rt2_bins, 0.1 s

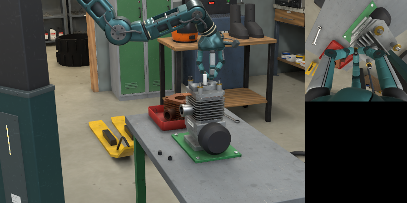R 408 -411 257, 0 1 -100, -91 42 1, 11, tips 0 -15 151, 11 7 151, -11 6 153. Base. Camera -1030 -1163 664, 78 55 -30, 57 -82 -3

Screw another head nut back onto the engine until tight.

0 128 128 128 128 129 168 234 128 127 128 129 128 128 128 128 128 128 128 128
